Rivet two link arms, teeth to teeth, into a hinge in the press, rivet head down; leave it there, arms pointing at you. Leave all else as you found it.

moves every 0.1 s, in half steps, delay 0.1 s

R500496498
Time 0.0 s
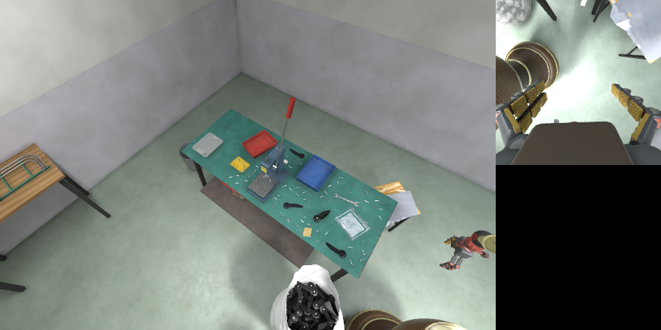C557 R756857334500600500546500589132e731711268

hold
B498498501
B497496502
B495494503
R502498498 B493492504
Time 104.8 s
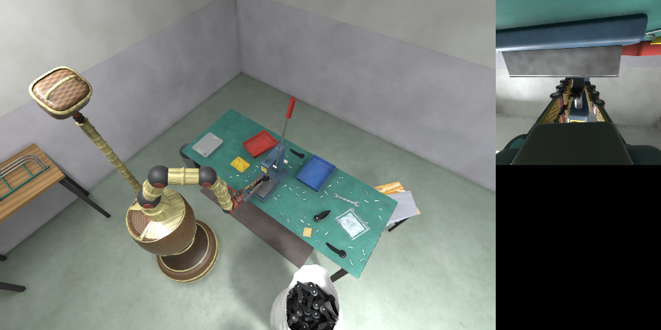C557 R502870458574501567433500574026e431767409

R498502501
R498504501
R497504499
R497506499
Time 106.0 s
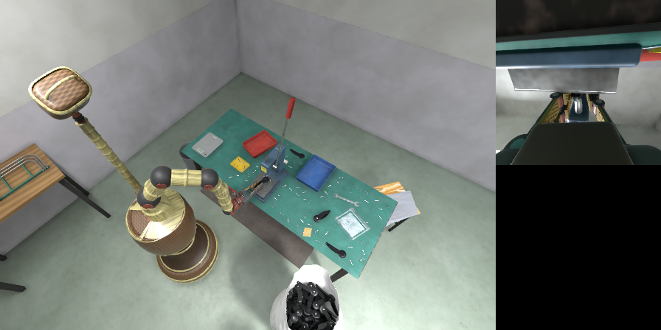C557 R502875457574500567433500574026e433772409

hold
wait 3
R497496499500500500515
hold
hold
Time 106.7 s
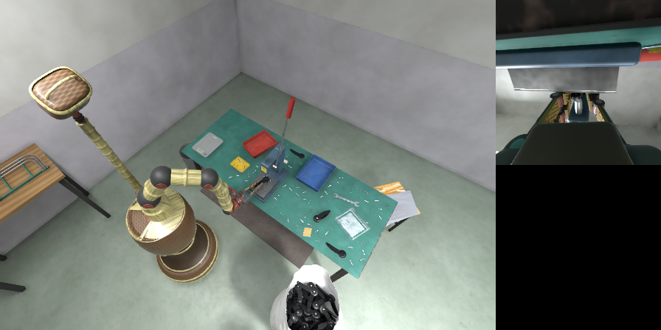C557 R502874458574501567433500574026e433771409

hold
hold
hold
hold
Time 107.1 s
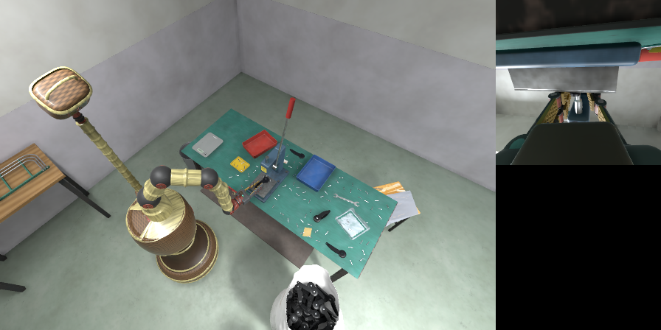C557 R502874457574501567433500574035e433771409

hold
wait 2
R497494499
R496488498
R493480495
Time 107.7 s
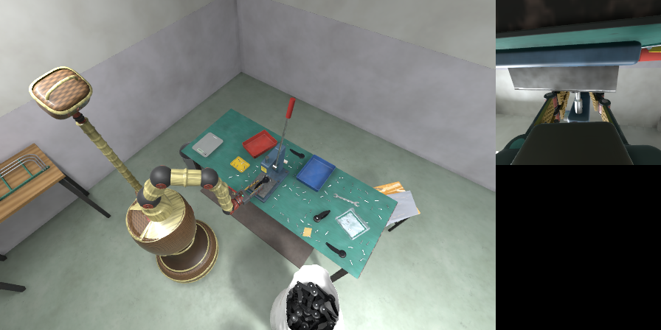C557 R502874457574501567433500574041e433771409

R487474489
R482466481497502499500
R478462471492502498500
R484462461482504497500
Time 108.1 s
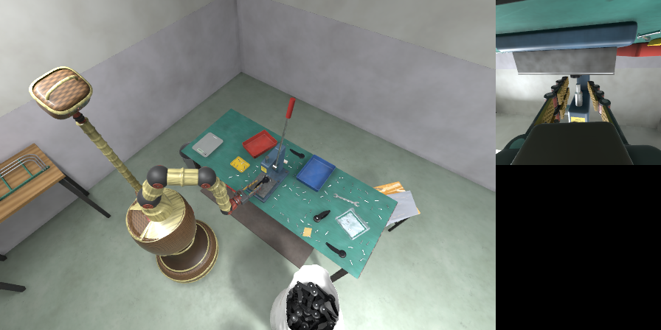C557 R499869454575502566434501575041e430766407

R493466453471506494503
R512472445457508493500
R525480439443508494504
R539482436434506494500
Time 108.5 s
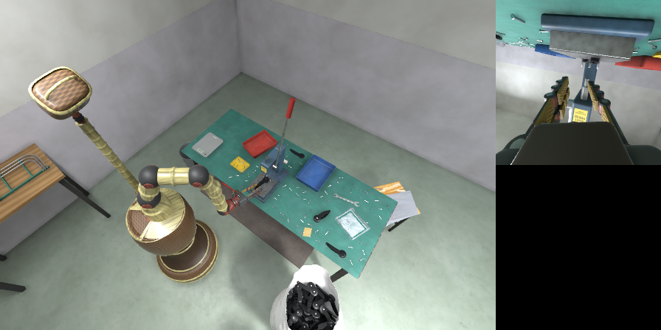C557 R499863443578515560438523575042e424753401

R544486437431502496504
R548488435428500500500
R548488435429496505500
R548484435431492508500
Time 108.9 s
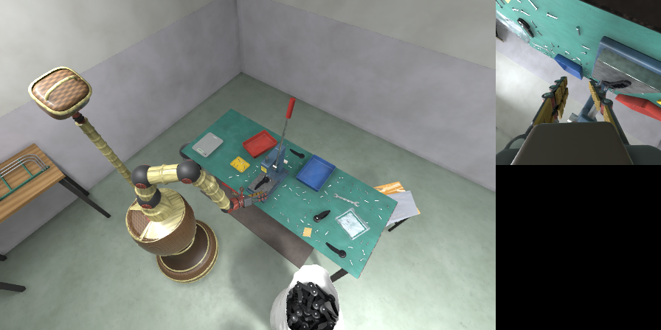C557 R509861429579540545439558554047e417738398

R548486435433488512503
R548488435435484515500
R548490435438482517500
R541492444450482518500
